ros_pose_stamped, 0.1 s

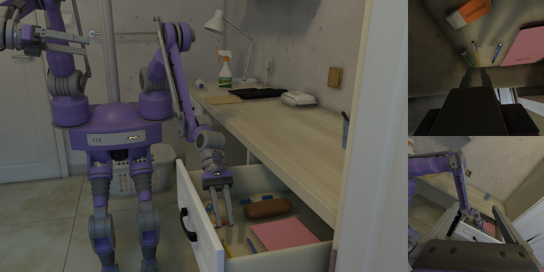R 423 -51 504, -13 97 -19, 91 20 36, 80. L 662 267 70, 75 -4 -66, 5 100 0, 20. Camera 1371 41 554, -92 23 -32, 24 97 -1
right_pose: {position: {x: 0.4231, y: -0.0513, z: 0.5043}, orientation: {x: -0.391, y: -0.667, z: -0.499, w: 0.392}}
right_gripper: {position: 0.0800}
left_pose: {position: {x: 0.6617, y: 0.2674, z: 0.0703}, orientation: {x: 0.022, y: 0.909, z: -0.011, w: 0.415}}
left_gripper: {position: 0.0205}

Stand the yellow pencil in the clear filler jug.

right_pose: {position: {x: 0.4230, y: -0.0513, z: 0.5043}, orientation: {x: -0.391, y: -0.666, z: -0.500, w: 0.392}}
left_pose: {position: {x: 0.6627, y: 0.2672, z: 0.0593}, orientation: {x: 0.022, y: 0.910, z: -0.010, w: 0.413}}
